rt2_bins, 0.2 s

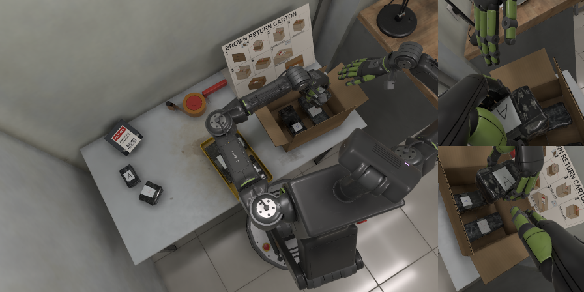R 365 -307 329, -20 -20 -96, 69 66 -29, 30, tips 55 104 74, 27 143 97, 4 153 102, -17 145 97, -40 123 85. L 411 -139 284, -14 -4 -99, -37 93 2, 60, tips 14 -9 124, 21 -84 125, 4 -84 125, -13 -83 121, -28 -89 109. Base. Camera -25 319 1482, 29 -3 -96, -31 -95 -6

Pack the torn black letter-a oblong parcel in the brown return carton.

0 128 127 128 128 128 128 175 128 128 128 128 128 128 128 128 128 128 128 128 128 128 128 128 101 127 128 128 96 135 128 128 128 128 128 128 128 128 128 128 128 128 128 128 128 128 128 128
